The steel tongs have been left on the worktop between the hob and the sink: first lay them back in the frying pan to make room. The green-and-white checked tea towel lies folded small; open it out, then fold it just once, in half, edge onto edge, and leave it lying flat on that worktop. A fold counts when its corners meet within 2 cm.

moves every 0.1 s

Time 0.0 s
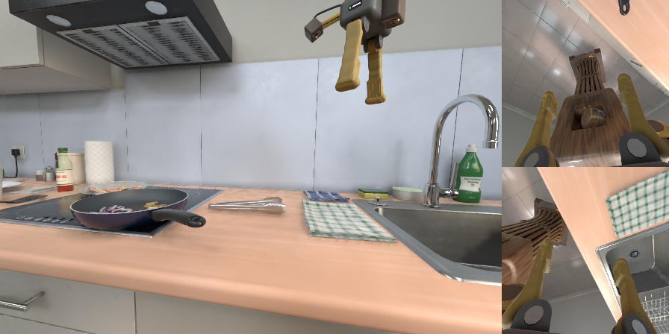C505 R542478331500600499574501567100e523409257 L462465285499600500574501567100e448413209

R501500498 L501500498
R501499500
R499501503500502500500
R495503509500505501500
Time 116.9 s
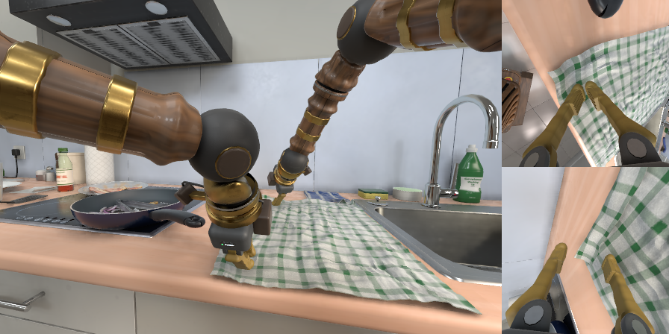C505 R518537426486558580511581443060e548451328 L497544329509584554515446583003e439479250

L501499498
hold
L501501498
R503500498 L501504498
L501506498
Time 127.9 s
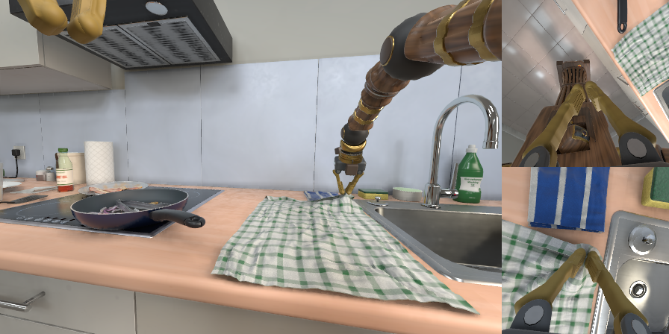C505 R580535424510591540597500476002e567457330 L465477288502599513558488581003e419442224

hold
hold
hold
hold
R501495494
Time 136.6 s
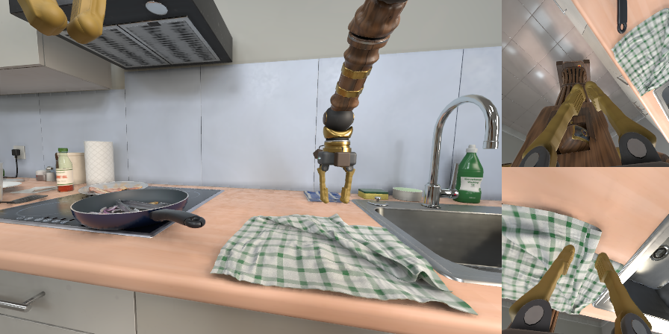C505 R554533383500600499600500500036e554433318 L465477288502599514557488581003e419442224

hold
hold
hold
R502502500500500500504
R503505501500499500500
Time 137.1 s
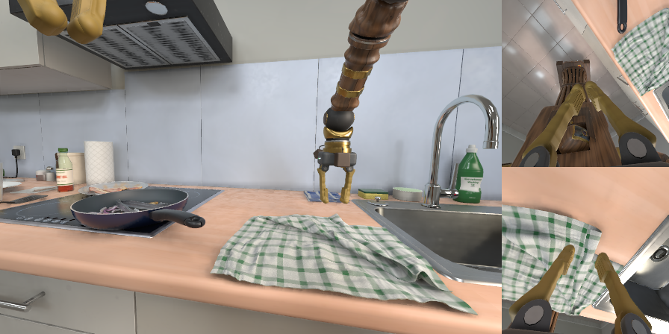C505 R555533383500600500600500500038e554434318 L465477288502599513558488581003e419442224

R505512504500498500500
R507517505500497500500
R507520506500497500500
R507521504500497500500
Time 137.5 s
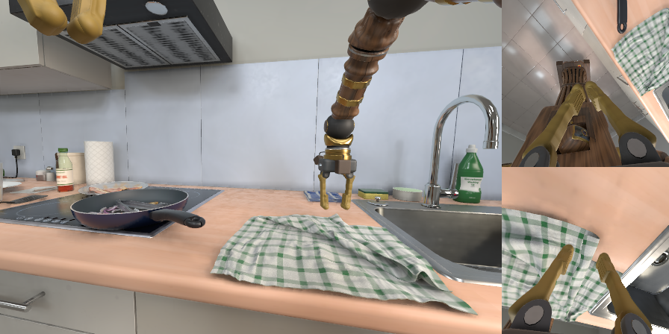C505 R556538385500600499600500503040e555438321 L465477288502599514558488581003e419442224

R504519502
R503516500
R502511499
R501507499
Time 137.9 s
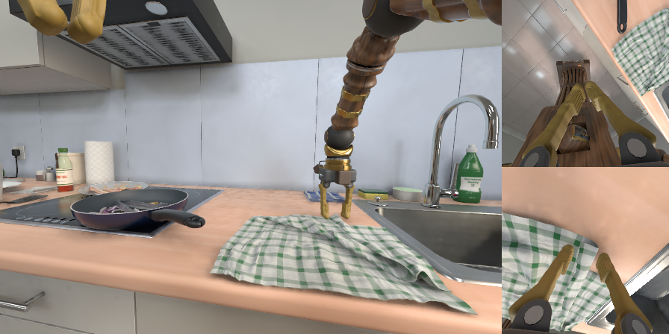C505 R557545386500600499600500504040e556442324 L465477288502599514558488581003e418442224

R501503499
R501501498
hold
hold
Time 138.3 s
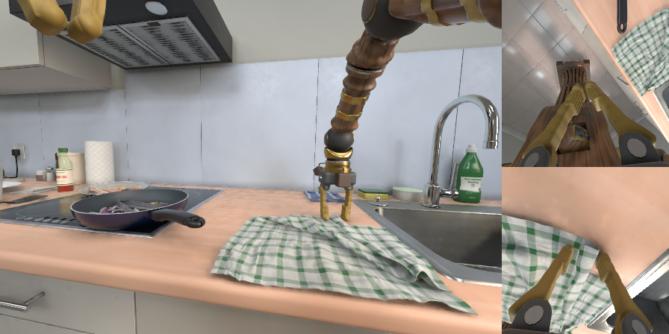C505 R557546386500600500600500504040e556443324 L465477288502599514557488581003e418442224

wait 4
R501498498
hold
hold
hold
R503499498501500500460
R505499498
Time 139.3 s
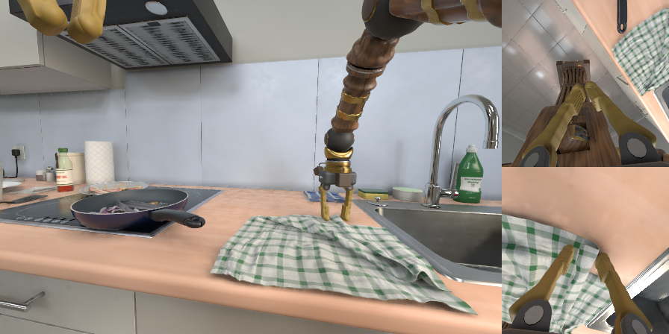C505 R557546386500600500600500504032e556443324 L465477288502599513558488581003e419442224

hold
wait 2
R501499499
hold
hold
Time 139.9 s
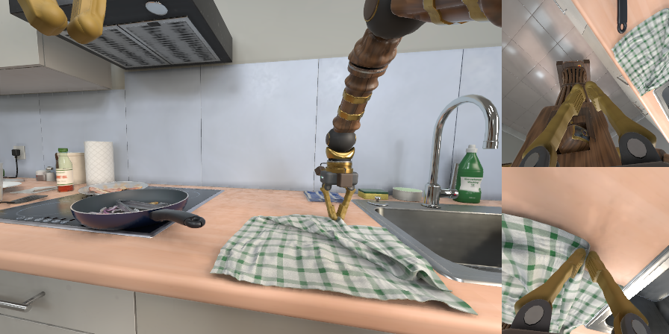C505 R558546386500600500600500504002e556443324 L465477288502599514558488581003e419442224

hold
R500496498
R499491497
R496484495
R494478493
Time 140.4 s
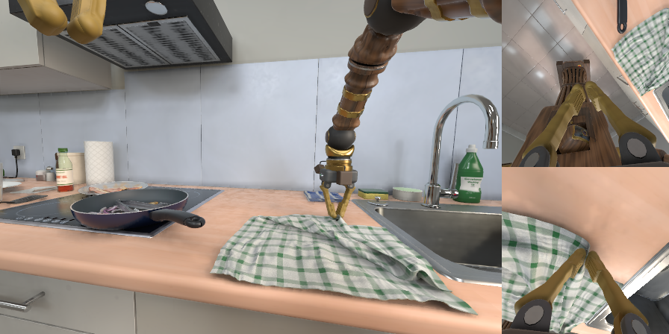C505 R557544386500600500600500504002e556441323 L465477288502599513558488581003e418442224

R493475492
R492474492
R494479493
R496485495
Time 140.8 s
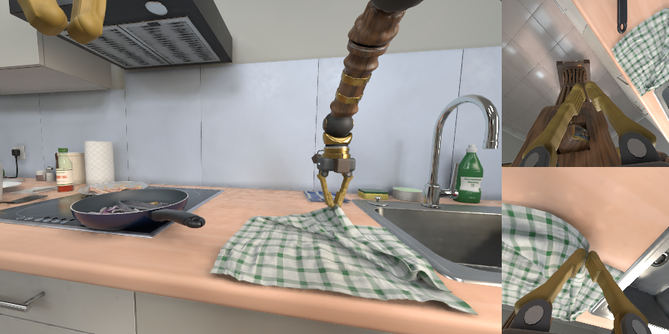C505 R554536384500600501600500504002e554435319 L465477288502599513558488581003e419442224

R499492496
R500496498
hold
hold
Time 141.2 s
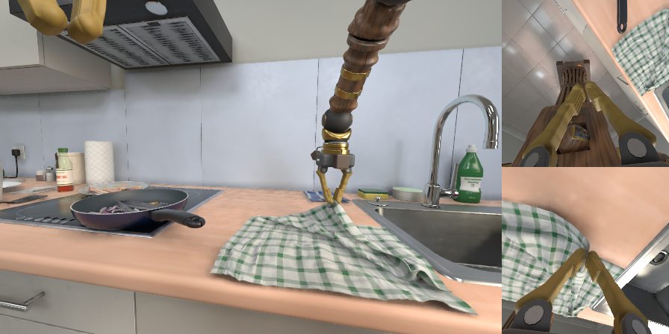C505 R553534383500600500600500504002e554434318 L465477288502599513558488581003e419442224

hold
hold
hold
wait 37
R499496496500498500500
